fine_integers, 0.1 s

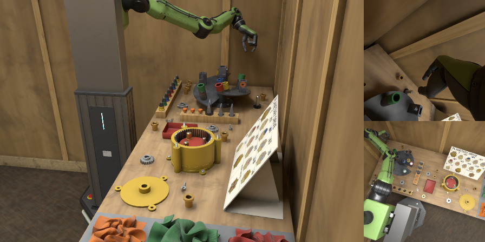R 349 -693 274, -50 1 -86, -1 -100 0, 11, tips 15 28 124, 15 66 126, 6 43 74, -10 40 66. Base. Camera -1634 -690 782, 88 18 -44, 18 -98 -2
34854,-69311,27359,-30295,222,8156,1134,1533,2814,12418,1532,6571,12557,645,4325,7392,-1030,4004,6562,0,0,0

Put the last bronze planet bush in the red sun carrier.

34858,-69345,24829,-30295,225,8156,1136,1517,2801,12419,1515,6575,12477,615,4337,7358,-1031,4067,6543,4,0,-3
